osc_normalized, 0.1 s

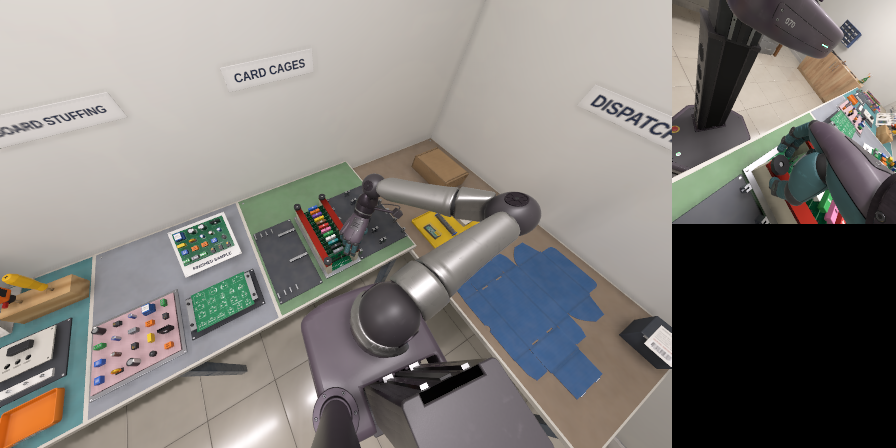R 338 -68 99, 0 0 -100, -61 79 0, 38, tips 15 20 124, 24 73 125, 7 73 125, -10 40 66, -22 40 59. Base. Camera 8 127 823, 52 -19 -84, -34 -94 0

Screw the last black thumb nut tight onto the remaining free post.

[0.000, 0.000, 0.000, 0.000, 0.000, 0.000, 0.40, 0.000, 0.000, 0.000, 0.000, 0.000, 0.000, 0.000, 0.000, 0.000, 0.000, 0.000, 0.000, 0.000, 0.000, 0.000, 0.000, 0.000, 0.000]
